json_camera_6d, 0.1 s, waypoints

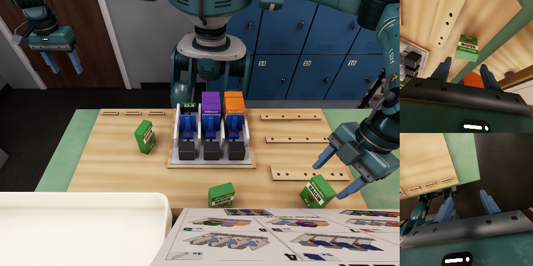R -402 -196 702, 1 64 77, -100 -2 3, 62. L 287 100 508, -23 69 68, 35 71 -61, 67. Base. Camera 1447, -1 -65 -76
{"right": {"position": [-0.402, -0.196, 0.702], "rotation": [-0.036, 0.768, -0.639, -0.999, -0.024, 0.029], "gripper": 0.062}, "left": {"position": [0.287, 0.100, 0.508], "rotation": [0.906, -0.097, 0.412, 0.352, 0.713, -0.607], "gripper": 0.067}, "base": [0.000, 0.000, 0.000]}

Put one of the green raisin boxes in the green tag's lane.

{"right": {"position": [-0.402, -0.195, 0.702], "rotation": [-0.039, 0.770, -0.637, -0.999, -0.027, 0.028], "gripper": 0.062}, "left": {"position": [0.287, 0.124, 0.539], "rotation": [0.906, -0.097, 0.412, 0.352, 0.713, -0.607], "gripper": 0.067}, "base": [0.000, 0.000, 0.000]}
